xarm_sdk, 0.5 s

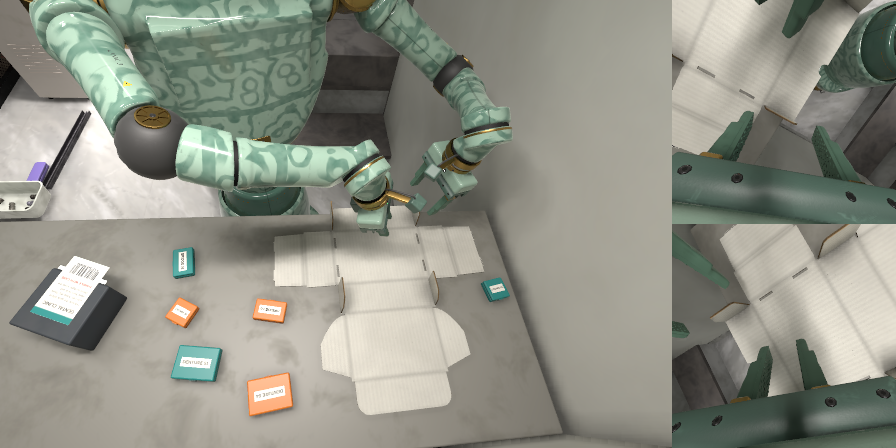R 457 196 95, 9 38 -92, 83 -53 -14, 30. L 423 312 101, -7 -19 -98, -100 -4 8, 71. Base. Camera 717 -69 685, -43 24 -87, 36 93 8
right.set_servo_cartesian([457.3, 196.2, 94.7, -171.6, -21.4, 54.3])
right.set_gripper_position(233)
left.set_servo_cartesian([423.4, 312.4, 100.8, 175.5, -10.7, -87.1])
left.set_gripper_position(547)
base.move(0.0, 0.0, 0.0)

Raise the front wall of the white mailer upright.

right.set_servo_cartesian([480.7, 228.9, 85.0, -180.4, -19.8, 74.4])
left.set_servo_cartesian([424.0, 317.6, 91.2, 180.8, -5.6, -105.8])
left.set_gripper_position(601)
base.move(0.0, 0.1, 0.0)
